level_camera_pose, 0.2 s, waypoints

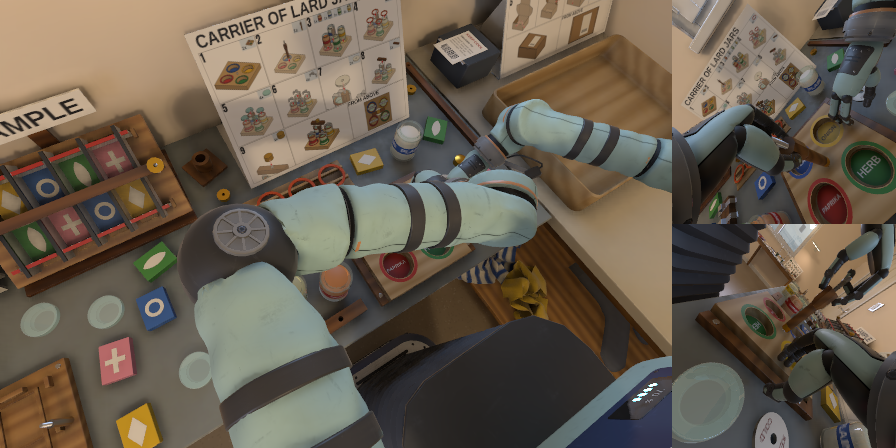R 259 624 341, -19 98 -11, -84 -22 -50, 36, tips 13 15 104, 17 63 105, 3 64 106. L 173 514 268, 0 100 0, 42 0 -91, 12, tips 13 -22 104, 13 -57 105, 5 -37 60. Base. Camera 656, 5 91 41, 100 -6 0
R565656335481598489416478450036t500500500i500500500m500500500 L543628317500600500542500409012t500500500i500500500m500500500 B500500500

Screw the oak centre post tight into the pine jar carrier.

R565657335482598489416479450039m500504503 L543629317499600500514500401000t501491498i502510498m500500497
